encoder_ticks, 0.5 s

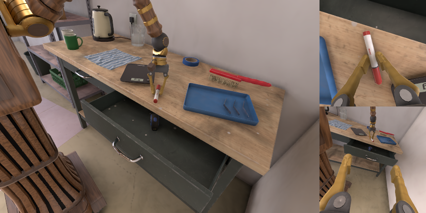R joints 137 21 14 103 54 -65 40, 444 -68 363, -13 95 -29, 99 15 6, 100. L joints 142 36 -44 99 -139 39 -139, 342 560 172, 23 -20 -95, -76 -65 -5, 15. Torso joints 392. Camera 756 138 546, -53 58 -61, 69 72 8
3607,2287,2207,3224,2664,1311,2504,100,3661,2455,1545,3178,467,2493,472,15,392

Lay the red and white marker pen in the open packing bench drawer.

3607,2287,2207,3224,2664,1312,2504,100,3695,2411,1519,3203,464,2519,488,9,392
